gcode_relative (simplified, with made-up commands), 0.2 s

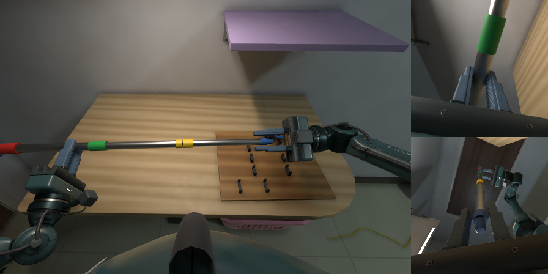R 430 -157 178, 1 100 -1, -84 1 -54, 28. L 429 303 179, 98 1 18, 18 1 -98, 21. Base. Head -3 46. Camera 110 -4 528, 70 -4 -72, -5 -100 0

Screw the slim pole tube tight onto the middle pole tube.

T1 G91 G1 X0.0 Y0.1 Z0.4 A0.0 B-12.8 C-0.1 S11.1
T2 G91 G1 X0.0 Y0.0 Z0.0 A0.0 B0.0 C0.0 S0.4
